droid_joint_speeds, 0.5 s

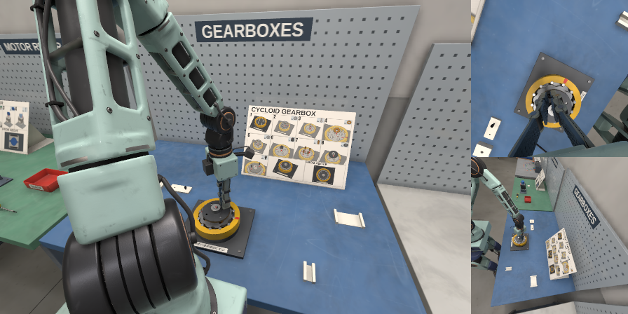R joints -41 30 -39 130 37 31 20, 389 40 99, 0 0 -100, -74 -68 0, 8. Torso joints 441. Base. Camera -72 -148 584, 80 25 -54, 28 -96 -3

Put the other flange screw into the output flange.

[-0.04, -0.04, -0.05, 0.00, -0.05, 0.04, 0.04, 0.88, 0.000, 0.000, 0.000, 0.000]
